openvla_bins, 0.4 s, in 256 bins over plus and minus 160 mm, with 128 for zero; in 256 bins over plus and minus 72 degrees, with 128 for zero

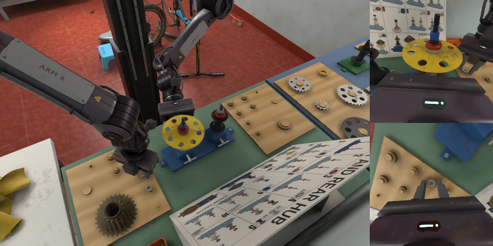R -132 152 668, -1 61 80, 93 29 -21, 29. L -5 42 664, 24 88 -41, -97 19 -15, 24. Base. Camera 653, 0 -61 -80

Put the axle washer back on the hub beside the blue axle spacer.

128 128 128 128 128 128 0 128 128 128 128 128 128 0 128 128 128
